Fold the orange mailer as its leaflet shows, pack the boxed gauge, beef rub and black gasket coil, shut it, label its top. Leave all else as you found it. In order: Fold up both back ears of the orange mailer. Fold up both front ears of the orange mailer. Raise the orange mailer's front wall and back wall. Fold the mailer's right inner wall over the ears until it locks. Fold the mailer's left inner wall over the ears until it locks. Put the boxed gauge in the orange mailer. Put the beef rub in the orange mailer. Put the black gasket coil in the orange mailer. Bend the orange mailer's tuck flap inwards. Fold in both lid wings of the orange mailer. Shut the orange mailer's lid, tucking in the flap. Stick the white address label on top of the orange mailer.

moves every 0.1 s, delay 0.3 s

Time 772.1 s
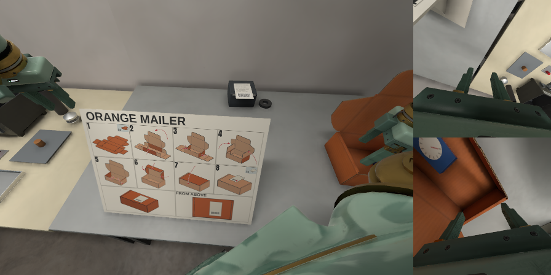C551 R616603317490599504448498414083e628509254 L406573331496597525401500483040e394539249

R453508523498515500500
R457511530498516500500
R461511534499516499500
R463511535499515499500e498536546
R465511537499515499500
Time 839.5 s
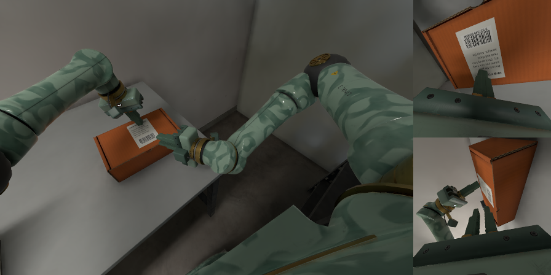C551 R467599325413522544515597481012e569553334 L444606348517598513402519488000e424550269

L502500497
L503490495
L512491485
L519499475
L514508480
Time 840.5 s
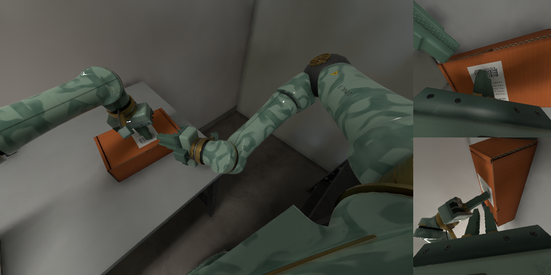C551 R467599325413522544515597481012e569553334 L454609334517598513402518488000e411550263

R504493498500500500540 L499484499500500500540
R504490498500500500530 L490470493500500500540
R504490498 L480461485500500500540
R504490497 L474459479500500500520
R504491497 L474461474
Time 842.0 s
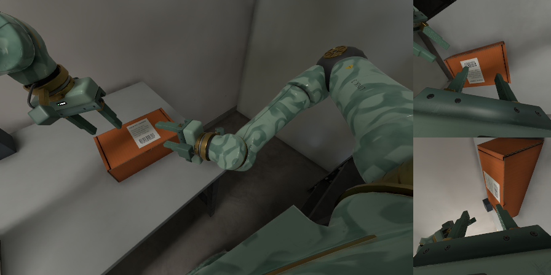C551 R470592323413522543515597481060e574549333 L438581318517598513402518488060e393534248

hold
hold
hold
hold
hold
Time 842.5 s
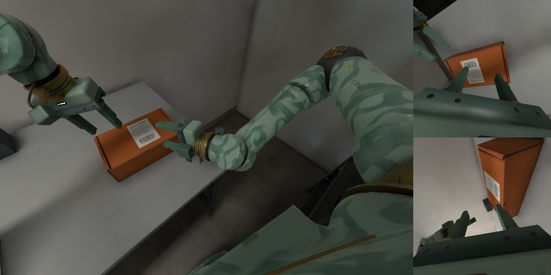C551 R470591323413522544515597481060e574549333 L438581318517598513402518488060e393534248

hold
hold
hold
hold
hold
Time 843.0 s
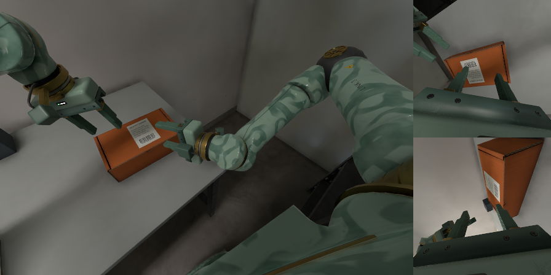C551 R470592323413522544515597481060e574549333 L438581318517598513402518488060e393534248

done
